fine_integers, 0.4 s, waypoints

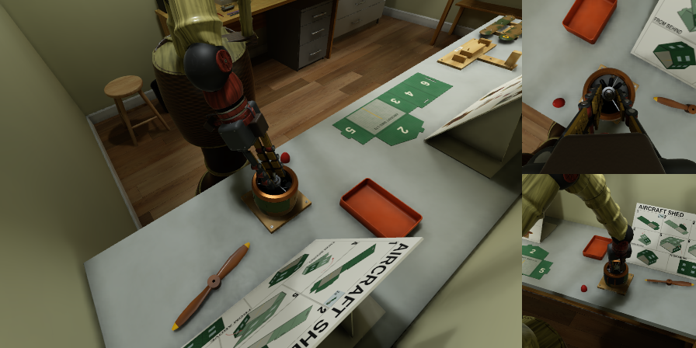R 601 97 108, 23 30 -93, 81 -59 1, 28. Base. Camera 965 8 567, -63 11 -77, 26 96 -7
60131,9688,10802,-26103,-13283,-5184,2820,0,0,0

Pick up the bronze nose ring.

60012,9697,9077,-26128,-13286,-5059,129,-3,-3,-3
